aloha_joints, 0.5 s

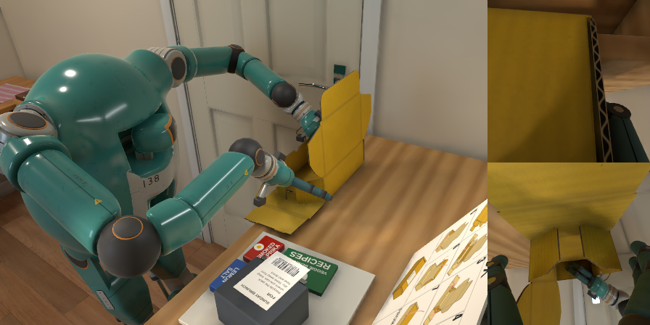R joints 80 36 -68 106 67 -48 -78, 440 127 928, 18 68 -71, -97 25 0, 126, tips 0 -92 135, 12 89 137, -12 91 136. L joints 14 79 -17 123 34 -41 -42, 504 354 909, 79 -14 -60, 19 98 3, 4, tips 0 13 144, 12 -8 145, -12 -8 144. Torso joints 467. Base. Camera 736 -666 1503, -41 76 -51, 90 43 -9
[0.247, 1.380, -0.294, 2.145, 0.598, -0.713, -0.742, 0.03, 0.000, 0.013, 0.144, 0.012, -0.008, 0.145, -0.012, -0.008, 0.144, 1.392, 0.628, -1.185, 1.850, 1.164, -0.840, -1.362, 1.00, 0.000, -0.092, 0.135, 0.012, 0.089, 0.137, -0.012, 0.091, 0.136, 0.467, 0.000, 0.000, 0.000]

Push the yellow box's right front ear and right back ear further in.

[0.237, 1.354, -0.295, 2.131, 0.563, -0.690, -0.742, 0.00, 0.000, -0.006, 0.134, 0.012, 0.005, 0.139, -0.012, 0.005, 0.139, 1.491, 0.615, -1.199, 1.802, 1.311, -1.001, -1.357, 1.00, 0.000, -0.072, 0.146, 0.012, 0.071, 0.146, -0.012, 0.069, 0.146, 0.467, 0.000, 0.000, 0.000]
